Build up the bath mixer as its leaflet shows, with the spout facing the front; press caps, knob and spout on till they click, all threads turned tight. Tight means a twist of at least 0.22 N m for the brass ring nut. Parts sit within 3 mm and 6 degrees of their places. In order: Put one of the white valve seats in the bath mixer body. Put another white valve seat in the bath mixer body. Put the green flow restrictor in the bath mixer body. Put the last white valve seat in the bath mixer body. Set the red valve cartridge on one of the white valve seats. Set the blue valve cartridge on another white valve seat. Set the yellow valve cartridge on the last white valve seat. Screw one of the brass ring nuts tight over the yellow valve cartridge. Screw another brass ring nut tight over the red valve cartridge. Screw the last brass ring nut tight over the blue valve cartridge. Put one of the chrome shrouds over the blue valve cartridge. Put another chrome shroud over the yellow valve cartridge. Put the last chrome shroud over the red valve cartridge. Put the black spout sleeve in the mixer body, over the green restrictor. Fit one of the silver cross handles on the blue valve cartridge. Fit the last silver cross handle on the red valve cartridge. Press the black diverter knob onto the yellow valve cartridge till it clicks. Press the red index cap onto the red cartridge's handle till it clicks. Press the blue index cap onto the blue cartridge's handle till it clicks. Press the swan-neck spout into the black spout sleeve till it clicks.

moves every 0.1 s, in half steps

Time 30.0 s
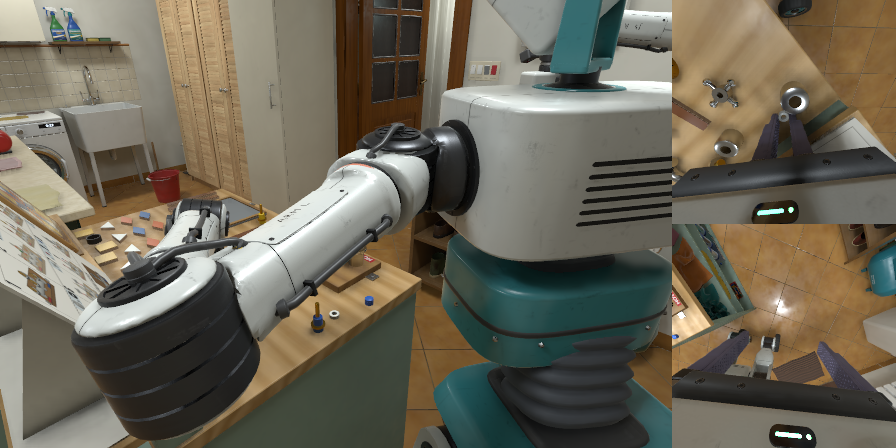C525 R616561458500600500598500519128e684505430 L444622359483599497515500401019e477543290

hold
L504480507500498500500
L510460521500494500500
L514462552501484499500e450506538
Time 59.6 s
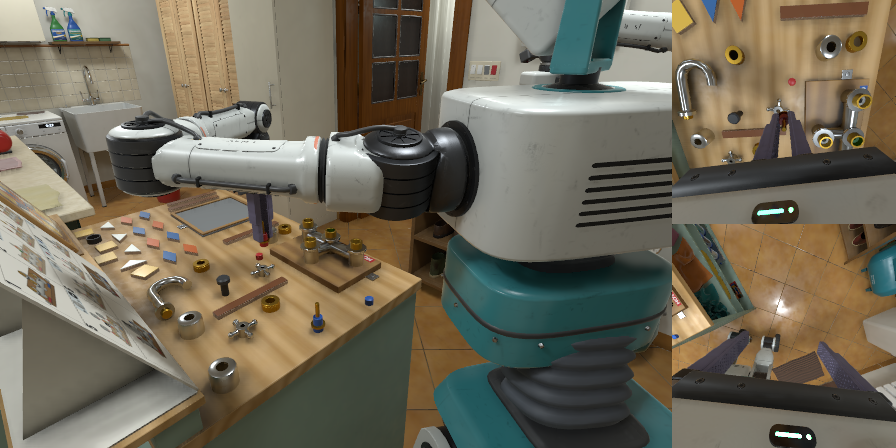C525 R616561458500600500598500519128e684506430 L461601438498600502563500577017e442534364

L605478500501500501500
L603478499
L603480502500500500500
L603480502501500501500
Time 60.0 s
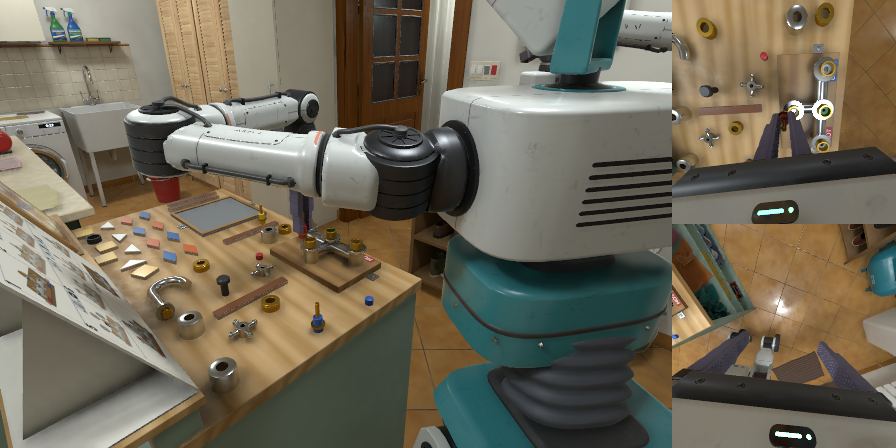C525 R616561458500600500598500519128e684505430 L481597438496600502563501577017e443531373

L603478499e520474558
L603478499503500500500
L600482502
L593490501501500501500
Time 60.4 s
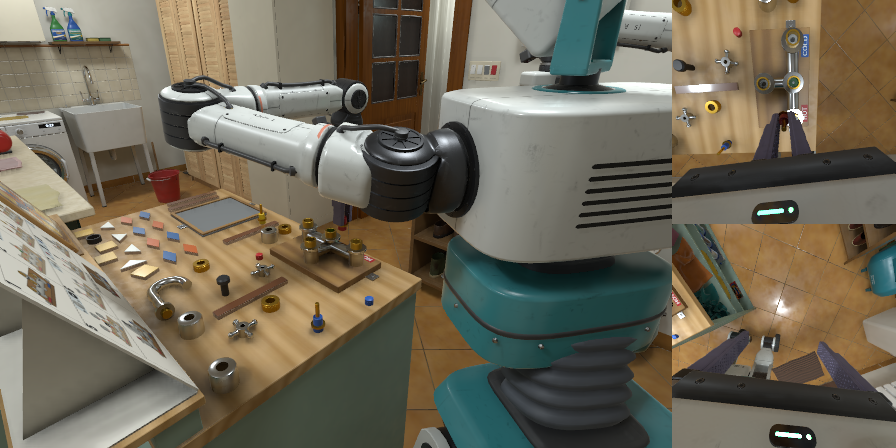C525 R616561458500600500598500519128e684506430 L506592438495600504563500578017e449525387

L561516500
L524540501
L503536500
L499516499
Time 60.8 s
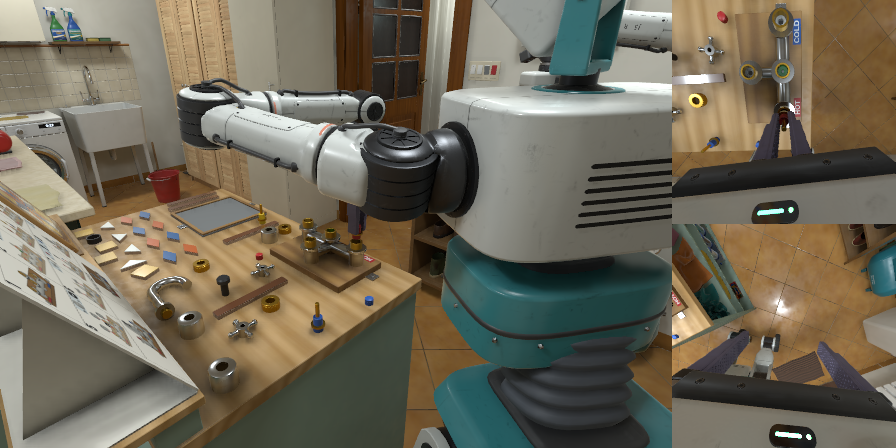C525 R616561458500600500598500519128e684506430 L511598438494600504563500578017e453526394

L500504500
hold
L499500501
hold
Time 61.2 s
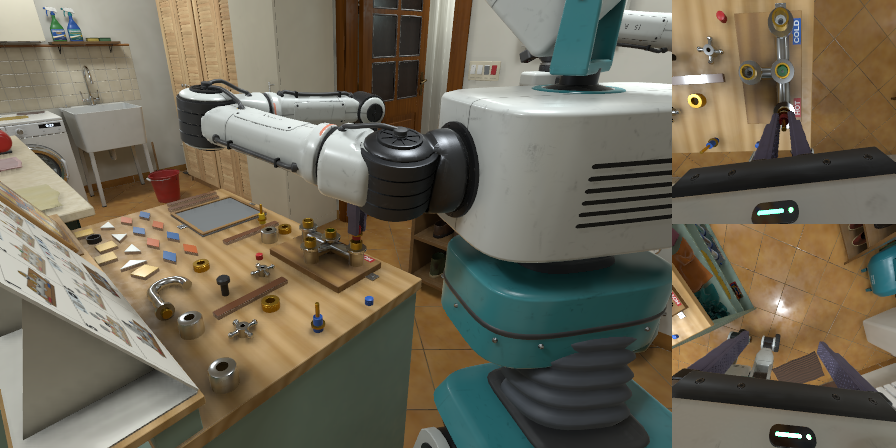C525 R616561458500600500598500519128e684506430 L511598438494600504563500578017e453527394

hold
hold
L499502501
L499506501
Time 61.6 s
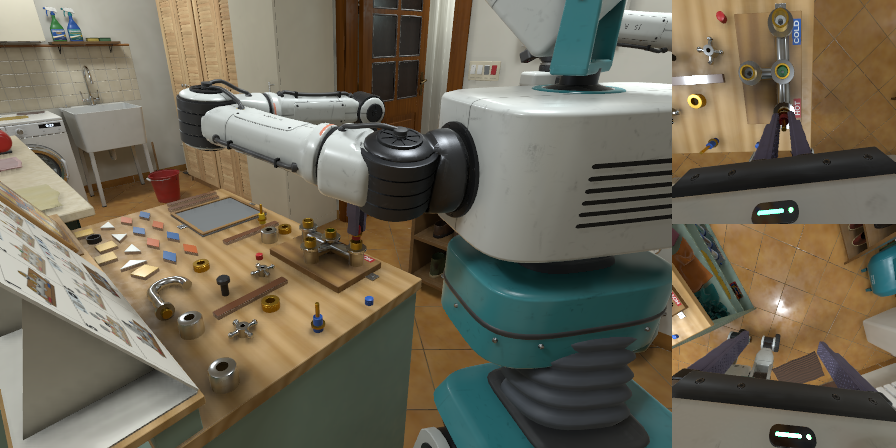C525 R616561458500600500598500519128e684506430 L511598438494600504563500578017e453527394

L499510501
L500510500
L501506499
L503504497
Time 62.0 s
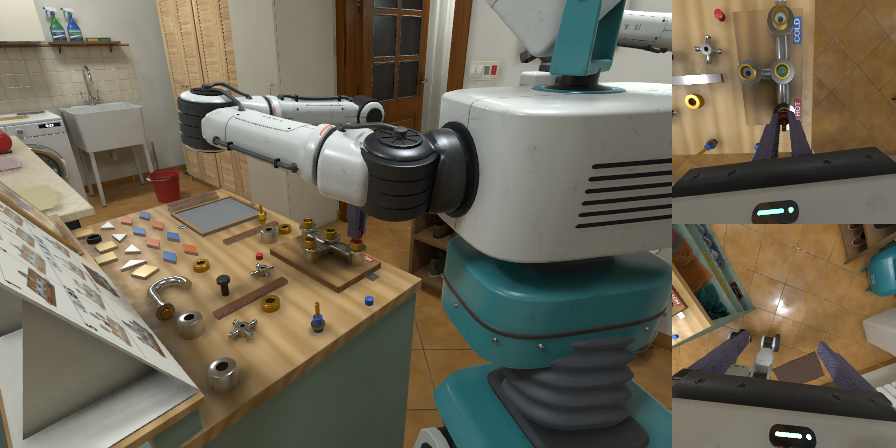C525 R616561458500600500598500519128e684506430 L511600438494600504563500578017e452527394

L501504499497502494500
L499504501493502490500
L499508501494500492500
L499512501496500496500
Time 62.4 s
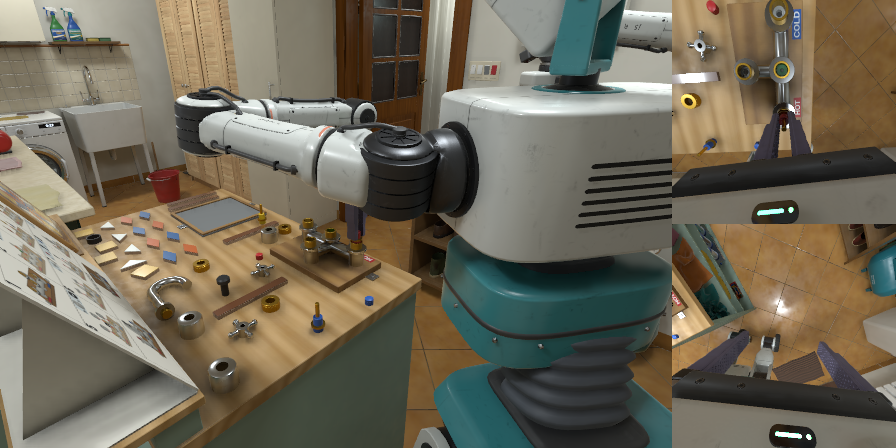C525 R616561458500600500598500519128e684506430 L511602438500600501564500577017e452529393

hold
L500502500500500500500
hold
hold
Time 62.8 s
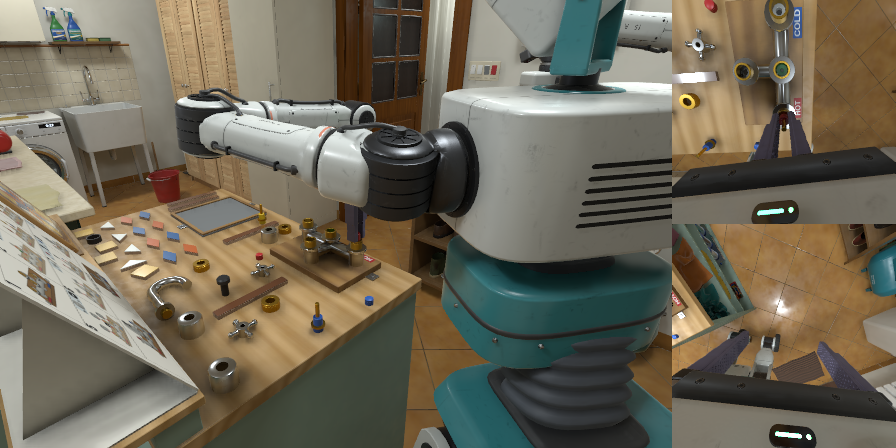C525 R616561458500600500598500519128e684506430 L511603438500600500564500577017e452529393

L500500500500500500513
hold
hold
hold
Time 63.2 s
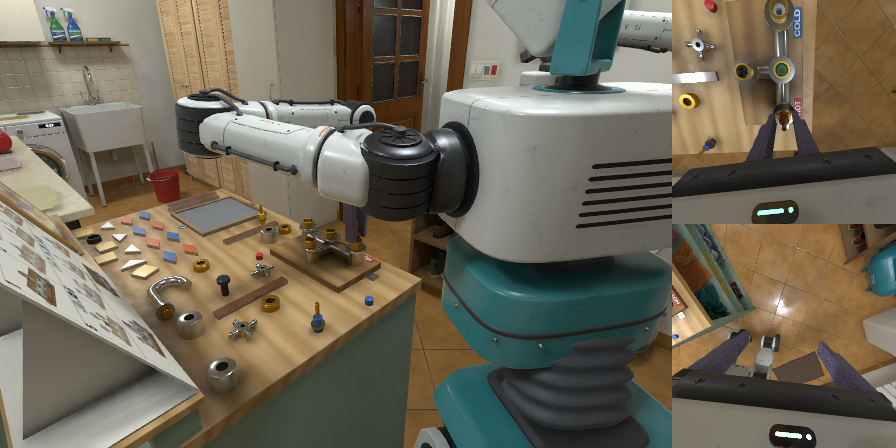C525 R616561458500600500598500519128e684506430 L511603438500600500564500577030e452529393

hold
hold
L500472500
L500444500e501472496
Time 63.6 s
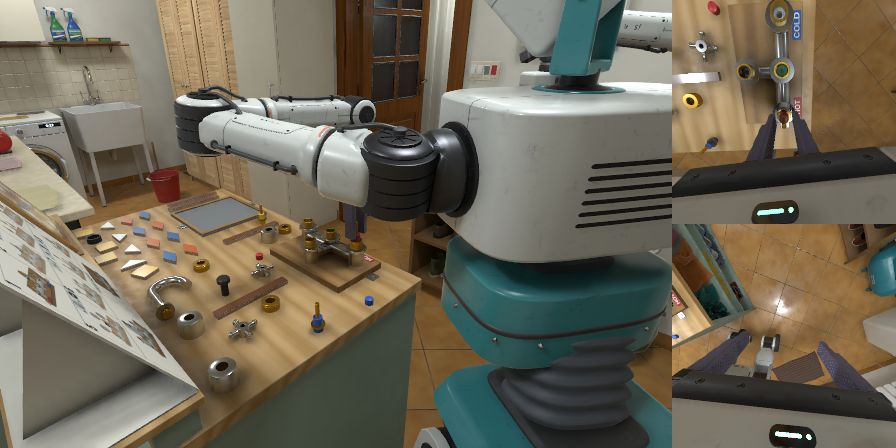C525 R616561458500600500598500519128e684506430 L511598438500600500564500577030e452529393

L500420497e501464493
L496412490499500499506e500464486
L482430464494502494500
L470460436491504492500
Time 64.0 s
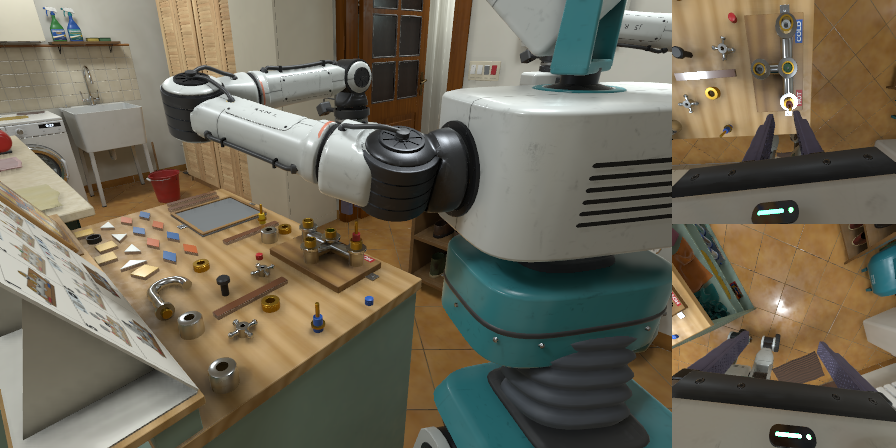C525 R616561458500600500598500519128e684506430 L510583435502600499564500577035e450522388

L461498419490504490500
L460528415488506489500
L458542413487506488500
L460544412487506488500
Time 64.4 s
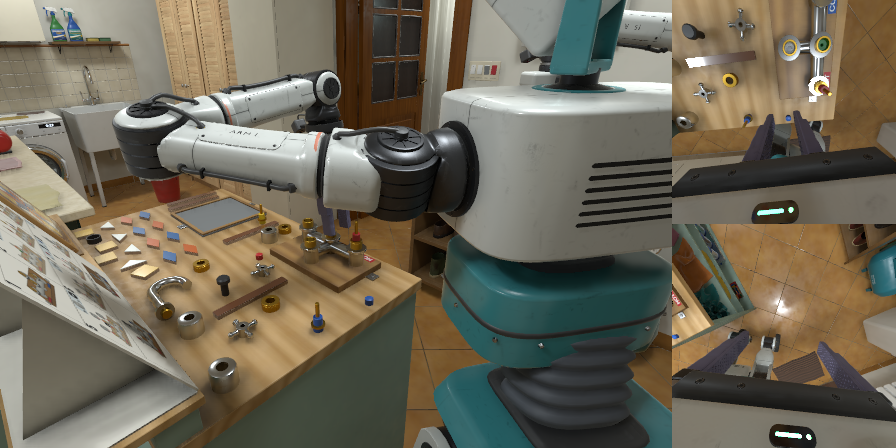C525 R616561458500600500598500519128e684506430 L500588414512599490567500574036e443529369

L460544412488504489500
L460542415487504490500
L460540415487506490500
L463540420488506489500
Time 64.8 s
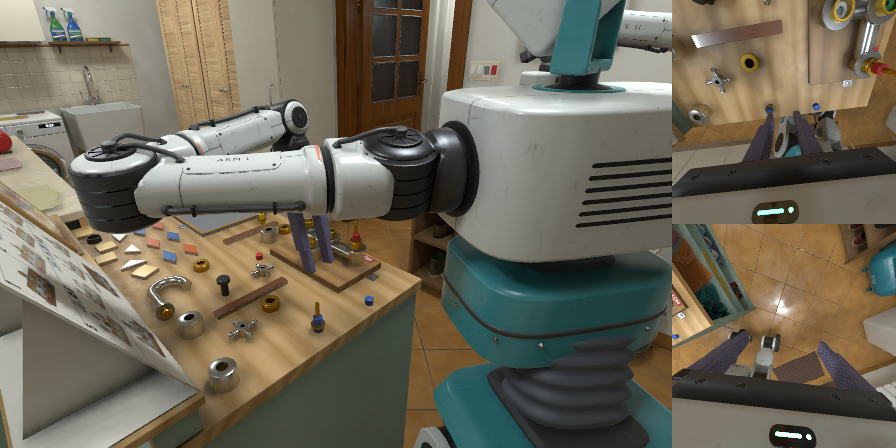C525 R616561458500600500598500519128e684506430 L492596398518597482570500572036e442537345

L473540438493504493500
L488536461494502497500
L497524480
L500512494
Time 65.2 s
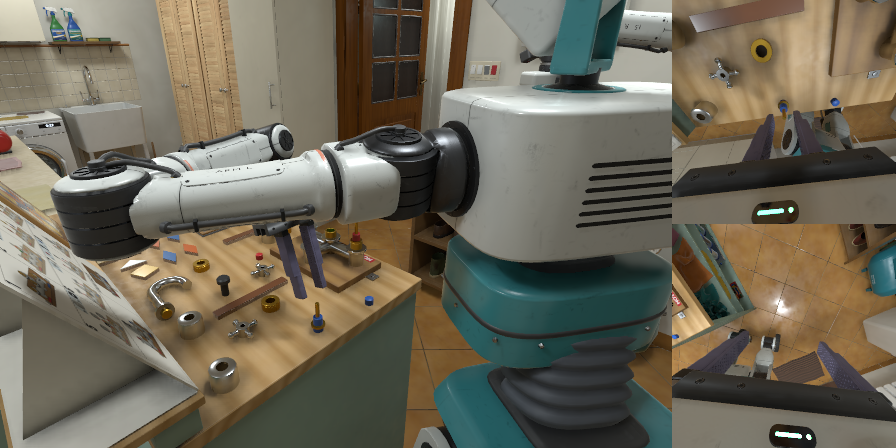C525 R616561458500600500598500519128e684506430 L489604388522595478571500570036e444540334

hold
hold
hold
L507528493
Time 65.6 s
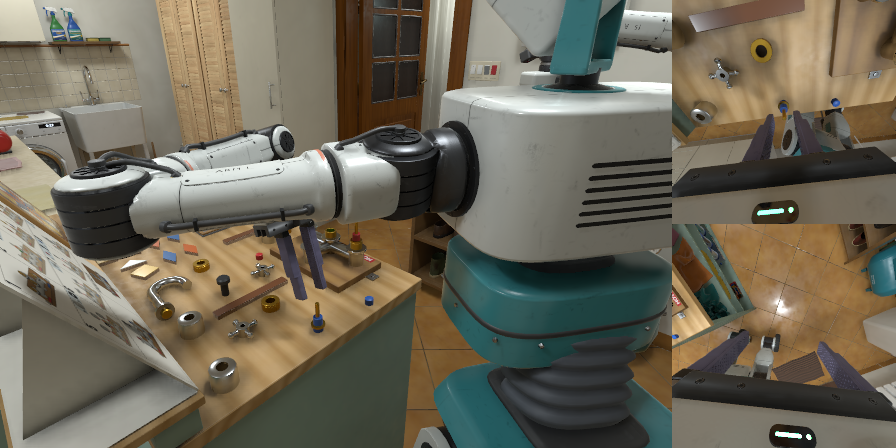C525 R616561458500600500598500519128e684506430 L489605388522595478571500570036e444540334

L512556487
L512562484
L512554487
L508532491
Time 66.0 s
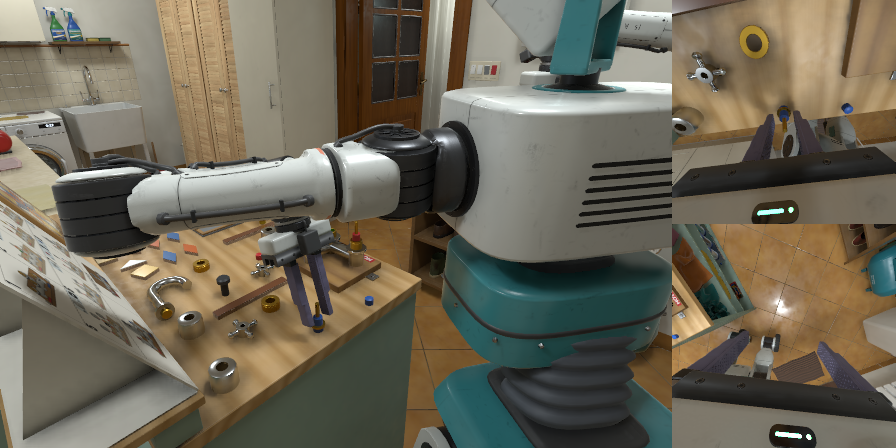C525 R616561458500600500598500519128e684506430 L492617385522595477571500570036e444539334

L503510497
hold
L500500500500500500474
hold
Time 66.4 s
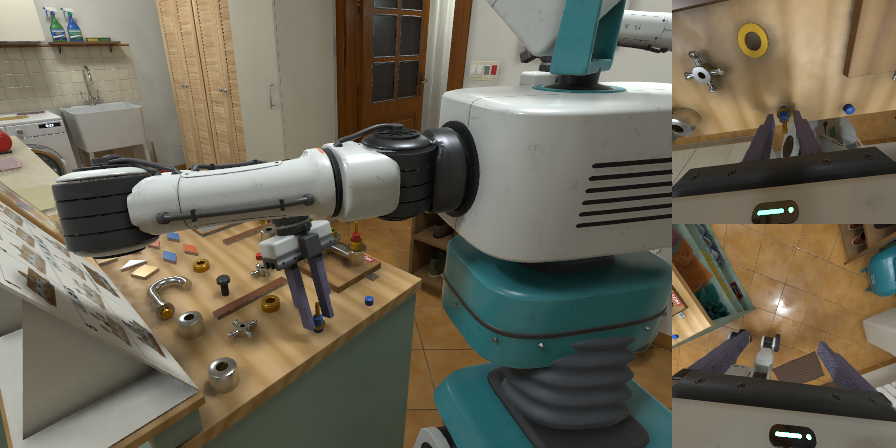C525 R616561458500600500598500519128e684506430 L492618384522595478571500570036e444539334

hold
hold
hold
hold
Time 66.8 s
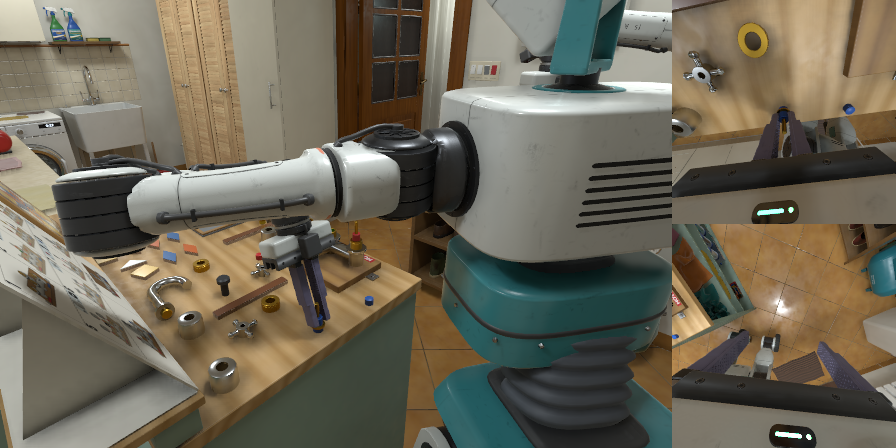C525 R616561458500600500598500519128e684506430 L492618384522595478571500570017e444539334

hold
hold
L494472506
L490444516e503508500
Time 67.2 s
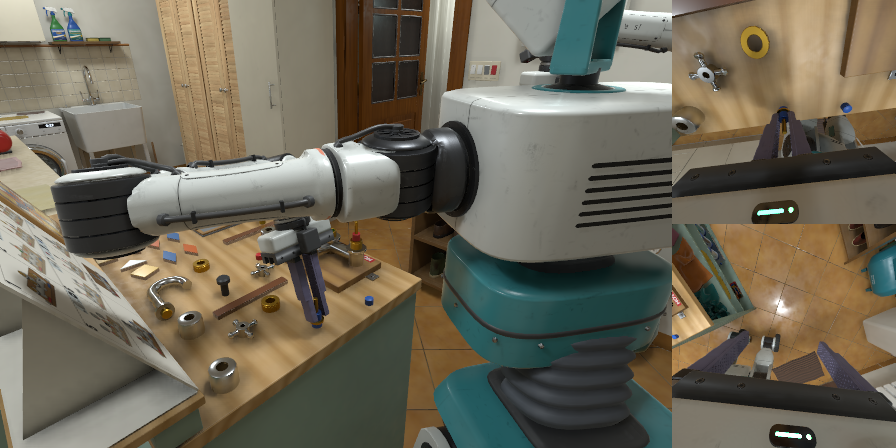C525 R616561458500600500598500519128e684506430 L491615385522595478571500570017e444539333

L487436543
L486442572500500500500
L487458595501500501500
L488470605
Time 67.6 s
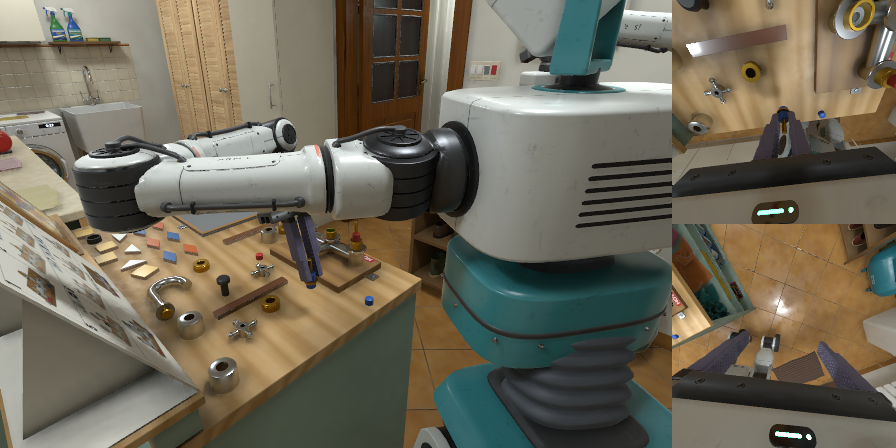C525 R616561458500600500598500519128e684506430 L488603399521595478571500570017e441538346

L491476608503500503500
L491478608e505474596
L491478608504500501500e512472592
L490478609506500503500
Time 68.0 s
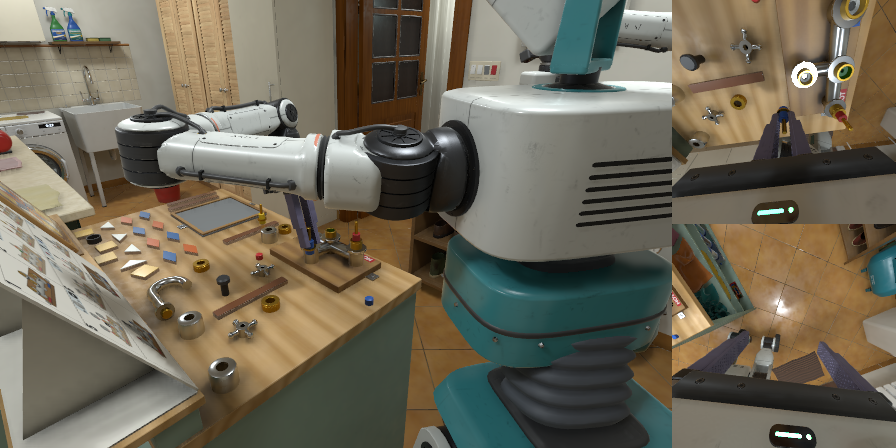C525 R616561458500600500598500519128e684505430 L486598426520596479571500570017e442533368

L490478609
L490478609503500503500
L490480609503500503500
L490480609504500504500
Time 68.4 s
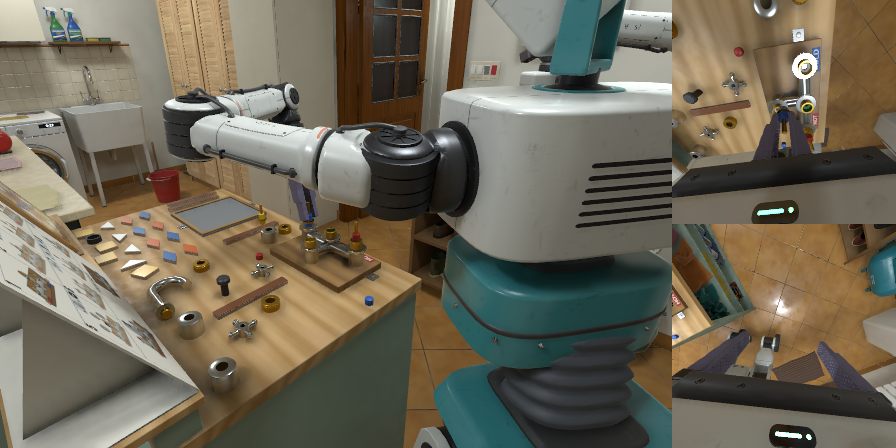C525 R616561458500600500598500519128e684506430 L484593447519596480571500570017e449529388

L488482608e550486581
L488490599504500504500e554486577
L492516567
L495540528
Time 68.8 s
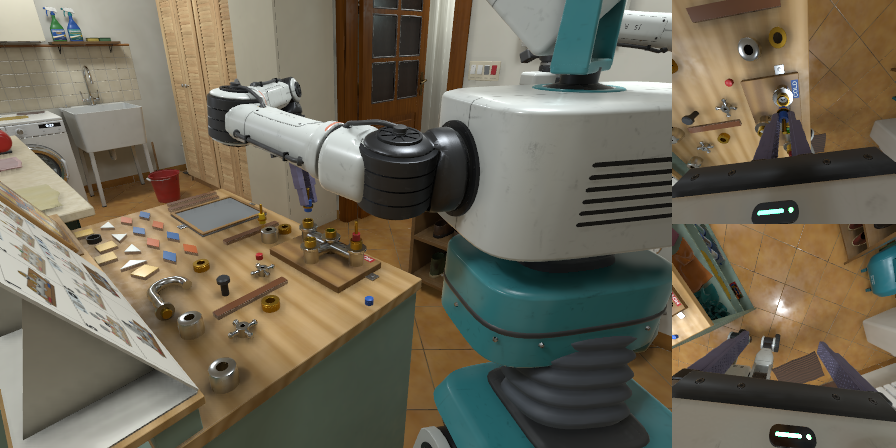C525 R616561458500600500598500519128e684506430 L483593467517597482571501570017e460528405

L496536507
L497518500
L499506499
hold
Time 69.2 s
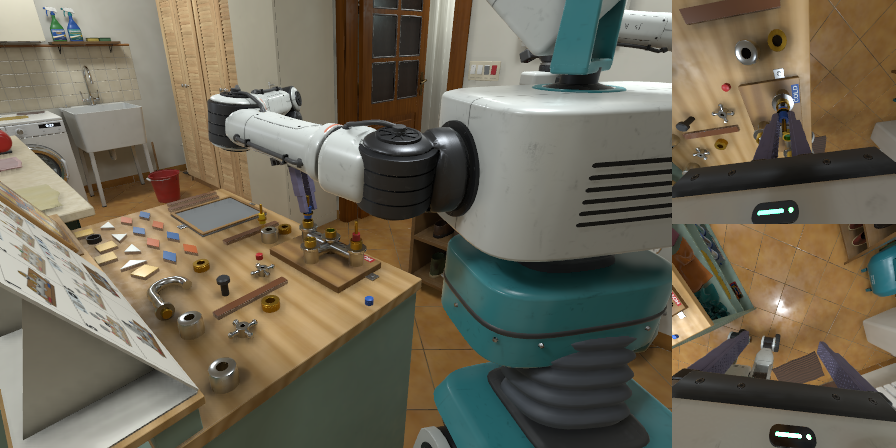C525 R616561458500600500598500519128e684506430 L482597467517597483571500570017e460530405

hold
hold
hold
L499502501
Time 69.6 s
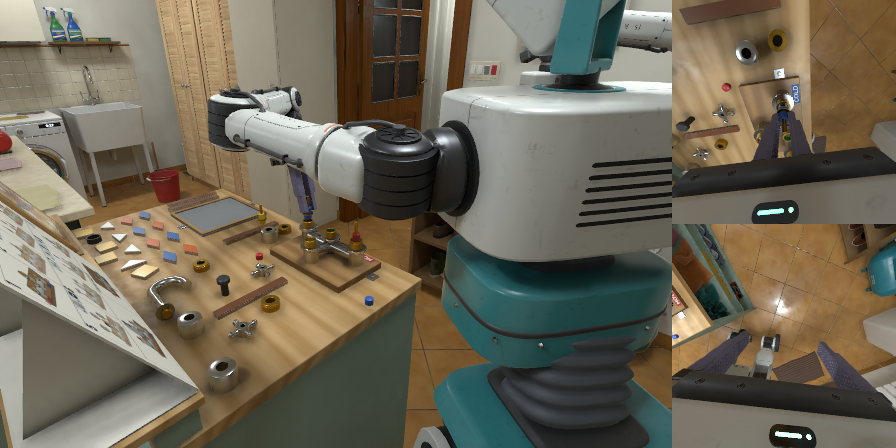C525 R616561458500600500598500519128e684506430 L482597467517597482571500570017e460530405

L497506503
L497510503
L500510500
L504506498
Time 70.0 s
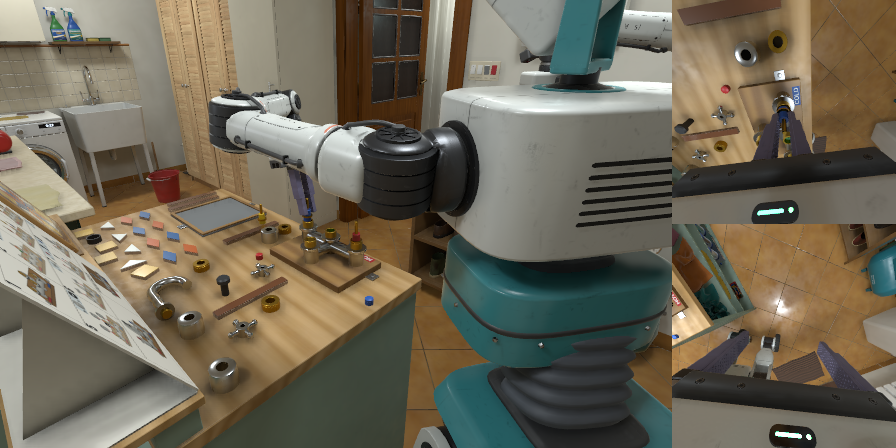C525 R616561458500600500598500519128e684506430 L482599468517597482571500570017e460531405

L506504497
L500502500496500496500
L497504503493500490500
L497508503494500492500
